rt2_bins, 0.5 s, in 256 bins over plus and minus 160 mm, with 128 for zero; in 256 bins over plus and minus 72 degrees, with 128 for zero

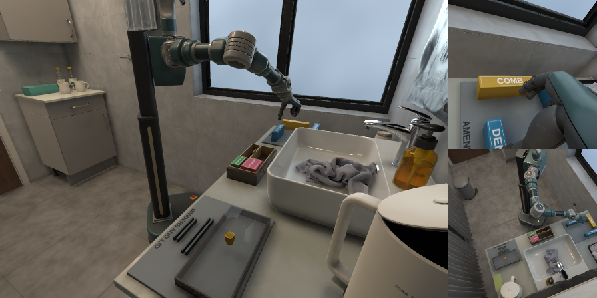R 606 -231 116, 4 27 -96, 98 18 9, 81, tips 15 -1 124, 24 94 126, 7 94 125, -10 40 66, -22 39 60. Base. Camera -28 -1190 426, 26 87 -42, 96 -28 0

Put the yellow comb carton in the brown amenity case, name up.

0 181 173 123 107 131 175 41 128 128 128 128 128 128 128 128 128 128 128 128 128 128 128 128 128 128
